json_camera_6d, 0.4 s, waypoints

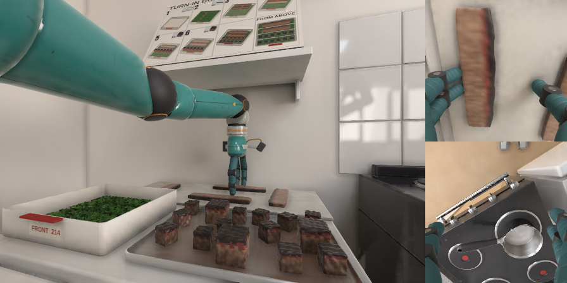R 351 -163 -34, 0 100 0, -69 0 72, 126, tips 0 -75 146, 12 74 147, -12 74 147. L 71 131 619, 0 100 0, -32 0 -95, 86, tips 0 54 146, 12 -50 147, -12 -49 146. Base. Head 46 0. Camera 1006, 0 -100 0
{"right": {"position": [0.351, -0.163, -0.034], "rotation": [-0.720, 0.003, -0.694, -0.694, -0.004, 0.720], "gripper": 0.126, "thumb": [0.000, -0.075, 0.146], "index": [0.012, 0.074, 0.147], "middle": [-0.012, 0.074, 0.147]}, "left": {"position": [0.071, 0.131, 0.619], "rotation": [0.948, 0.000, -0.319, -0.319, 0.004, -0.948], "gripper": 0.086, "thumb": [0.000, 0.054, 0.146], "index": [0.012, -0.050, 0.147], "middle": [-0.012, -0.049, 0.146]}, "base": [0.000, 0.000, 0.000], "head": [0.801, 0.000]}

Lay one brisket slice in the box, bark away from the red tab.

{"right": {"position": [0.351, -0.163, -0.035], "rotation": [-0.720, 0.003, -0.694, -0.694, -0.003, 0.720], "gripper": 0.126, "thumb": [0.000, -0.075, 0.146], "index": [0.012, 0.074, 0.147], "middle": [-0.012, 0.074, 0.147]}, "left": {"position": [0.069, 0.131, 0.611], "rotation": [0.948, -0.001, -0.319, -0.319, 0.003, -0.948], "gripper": 0.080, "thumb": [0.000, 0.049, 0.146], "index": [0.012, -0.047, 0.147], "middle": [-0.012, -0.046, 0.146]}, "base": [0.000, 0.000, 0.000], "head": [0.801, 0.002]}
